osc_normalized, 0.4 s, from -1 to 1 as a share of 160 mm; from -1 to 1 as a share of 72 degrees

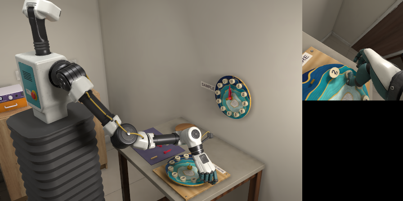R 336 -664 844, 0 2 -100, -26 -97 -2, 23, tips 17 21 106, 17 73 108, 6 43 74, -10 40 66, -21 39 59. Base. Camera -583 -1231 1729, 65 64 -41, 69 -72 -4

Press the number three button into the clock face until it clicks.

[0.044, 0.071, 0.145, 0.000, 0.000, 0.000, 0.51, -0.009, 0.001, -0.005, 0.000, 0.000, 0.000, 0.000, 0.000, 0.000, 0.000, 0.000, 0.000, 0.000, 0.000, 0.000, 0.000, 0.000, 0.000]
